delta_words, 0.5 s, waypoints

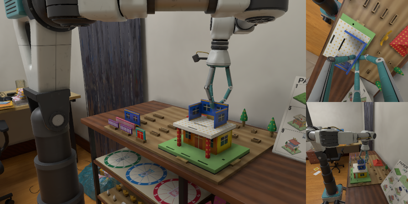R 221 258 883, -6 100 -3, 75 6 66, 2, tips 0 -11 200, 5 3 199, -5 3 199. Base. Camera 432, -1 26 97, 100 4 0

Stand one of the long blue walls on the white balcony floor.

R down 9 close 2t500512496i494490496m506492496
